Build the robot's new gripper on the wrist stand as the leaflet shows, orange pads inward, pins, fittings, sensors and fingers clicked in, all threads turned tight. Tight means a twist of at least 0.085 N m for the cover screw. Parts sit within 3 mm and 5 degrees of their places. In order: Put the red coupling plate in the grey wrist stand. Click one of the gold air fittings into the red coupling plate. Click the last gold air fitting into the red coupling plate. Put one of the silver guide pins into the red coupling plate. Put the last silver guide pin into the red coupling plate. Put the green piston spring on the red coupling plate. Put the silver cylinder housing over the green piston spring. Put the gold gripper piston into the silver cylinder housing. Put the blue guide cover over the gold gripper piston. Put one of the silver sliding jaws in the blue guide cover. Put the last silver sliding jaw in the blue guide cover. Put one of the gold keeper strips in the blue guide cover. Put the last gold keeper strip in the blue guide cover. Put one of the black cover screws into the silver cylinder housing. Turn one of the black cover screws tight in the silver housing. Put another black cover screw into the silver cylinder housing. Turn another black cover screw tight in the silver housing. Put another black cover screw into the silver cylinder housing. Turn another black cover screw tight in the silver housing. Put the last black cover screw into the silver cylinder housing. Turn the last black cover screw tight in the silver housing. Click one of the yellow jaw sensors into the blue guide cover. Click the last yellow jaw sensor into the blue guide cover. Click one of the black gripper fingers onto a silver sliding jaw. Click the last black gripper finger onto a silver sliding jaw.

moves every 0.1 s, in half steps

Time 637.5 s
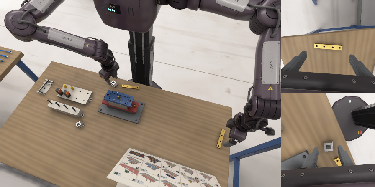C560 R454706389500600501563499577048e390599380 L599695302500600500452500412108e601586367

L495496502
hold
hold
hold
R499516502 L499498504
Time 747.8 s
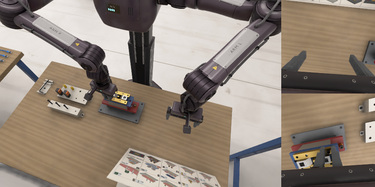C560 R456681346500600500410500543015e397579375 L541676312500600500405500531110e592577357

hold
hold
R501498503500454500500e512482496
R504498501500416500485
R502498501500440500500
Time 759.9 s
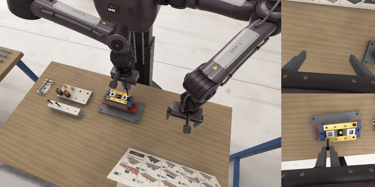C560 R481668352500600500406500533009e416568371 L541676312500600500405500531110e592577357

R499516504
R499512504
hold
hold
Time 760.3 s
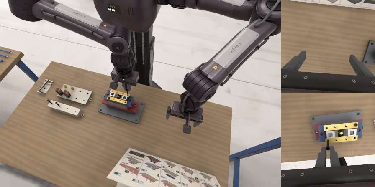C560 R481670352500600499406500533009e416569370 L541675312500600500405500531110e592577357

hold
R497500503
R497494503
hold
hold
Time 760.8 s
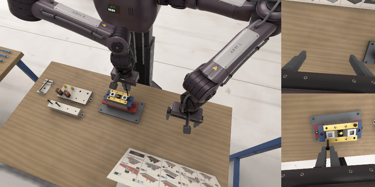C560 R481669352500600500406500533009e416569370 L541676312500600500405500531110e592577357

R499500504
R499504504
R499506502
R499504502
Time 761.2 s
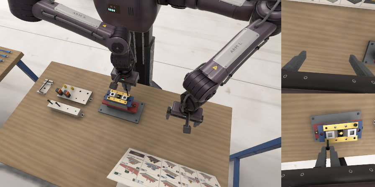C560 R481670352500600500406500533009e416570370 L541676312500600500405500531110e592577357

hold
hold
hold
R499514504
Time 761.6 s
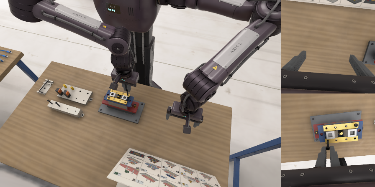C560 R481670352500600500406500533009e416570370 L541676312500600500405500531110e592577357

R499528504
R499534502
R497534501
R497528503e512514496
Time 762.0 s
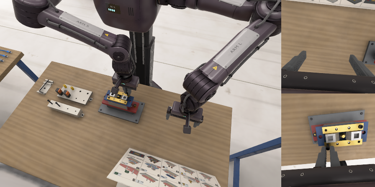C560 R481679352500600500406500533009e418574369 L541676312500600500405500531110e592577357

R499518504e510508497
R499512504e505510498
R499510502e507506498
R499506502e507506498
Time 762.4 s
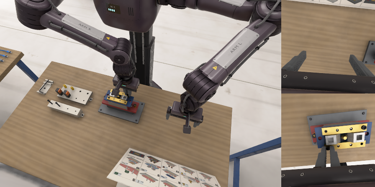C560 R481681352500600500406500533009e419575369 L541676312500600500405500531110e592577357

Re503504499
hold
hold
R501502503500534500500
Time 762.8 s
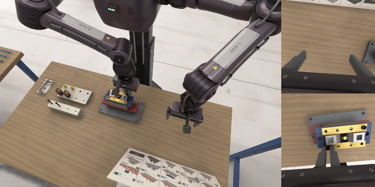C560 R481681352500600500407500536009e419575369 L541676312500600500405500531110e592577357

R502502501500570500500
R502500501500580500500
R503500499500580500500
R501500498500580500500
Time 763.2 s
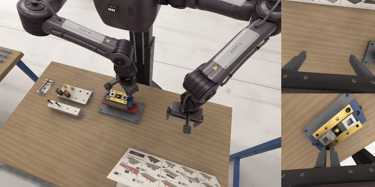C560 R482681351499600500444499583009e417581368 L541676312500600500405500531110e592577357

R500500500498574499500e496522500
R500500500498546499500
R499500502500516500500
hold
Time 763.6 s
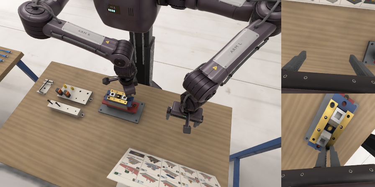C560 R482681350500600500470500595009e417584368 L541675312500600500405500531110e592577357

hold
R499500504500500500510e503494499
R499498504500492500506e509484499
R498498506500454500500e509476499
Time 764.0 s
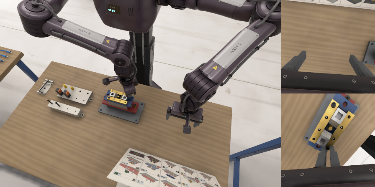C560 R482681351499600500463500593009e417582368 L541676312500600500405500531110e592577357

R495498507501414498500
R495498507500396500500
R493498506500394500500e516462502
R493498506500394500500
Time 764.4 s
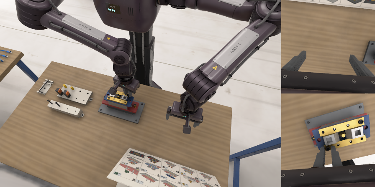C560 R481681351500600500408500539015e419575369 L541676312500600500405500531110e592577357

R493498506500400500485
R496498505500438500500
R497498501500480500500
hold
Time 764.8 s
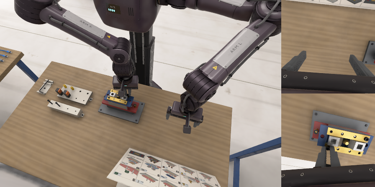C560 R481681352500600500400500502009e421571369 L541676312500600500405500531110e592577357

R499498502500508500500
R502498501500546500500
R504498501500588500500
R504498500498604499500e491534496
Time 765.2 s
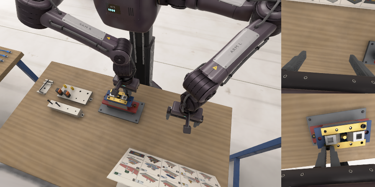C560 R481681351500600500411500546009e419575369 L541676312500600500405500531110e592577357

R503498499498606499500
R503498499500608500500
R501498498500600500510
R500498500498560499506
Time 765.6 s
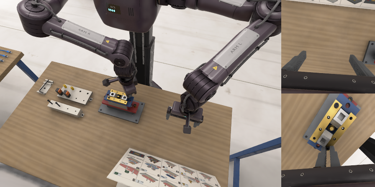C560 R482681351500600500461500592009e417582368 L541676312500600500405500531110e592577357

R499498502500520500500
hold
hold
hold
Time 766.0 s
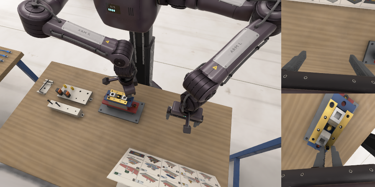C560 R482681350500600501470499595015e417583368 L541676312500600500405500531110e592577357

R497498503498492499500
R496498505498454499500e511478500
R495500507500414500500
R496500509500396500500
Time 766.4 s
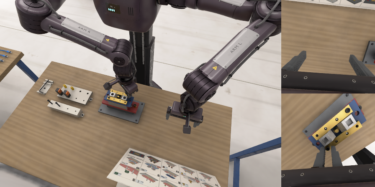C560 R482681351500600500432500573015e418579368 L541676312500600500405500531110e592577357

R496498509500392500500
R494498504500392500500
R492498503500402500485e516464504
R494498504500440500500
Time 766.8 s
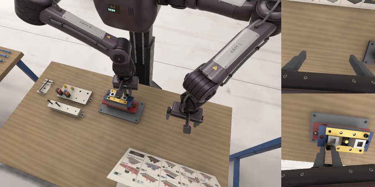C560 R481681351500600500400500506015e420572369 L541676312500600500405500531110e592577357

R497498503500480500500
hold
R499500502500500500500
hold
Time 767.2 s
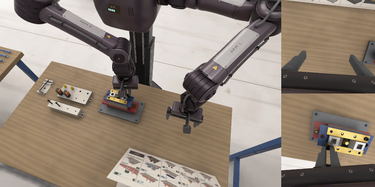C560 R481681352500600500400500502009e421571369 L541675312500600500405500531110e592577357

R499500502500508500500
R501500503500546500500
R504500501500586500500
R504500501500604500500
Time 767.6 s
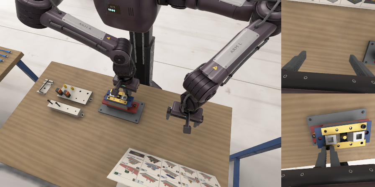C560 R481681351500600500411500545009e419574369 L541676312500600500405500531110e592577357

R503500499498608499500e493534497
R503500499500606500500
R501500498500600500510
R500500500500562500506
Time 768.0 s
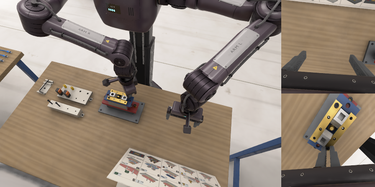C560 R482681350500600500466500594009e417582368 L541676312500600500405500531110e592577357

R499498504500520500500
hold
hold
hold
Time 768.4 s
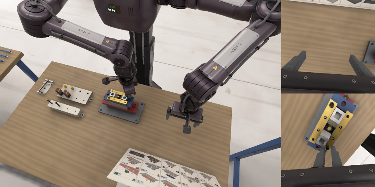C560 R482681351500600500470500595015e417583368 L541676312500600500405500531110e592577357

R499500502500492500500
R499500504500454500500
R496498505500414500500
R495498507500396500500e513462501
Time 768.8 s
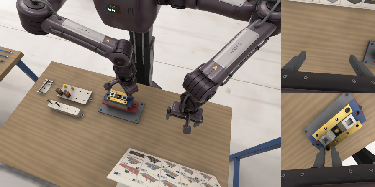C560 R482681351500600500432500573015e418580368 L541676312500600500405500531110e592577357

R494498509500392500500e514460501
R493498506500392500500e512464503
R494498504500402500485e514468503
R494498504500440500500
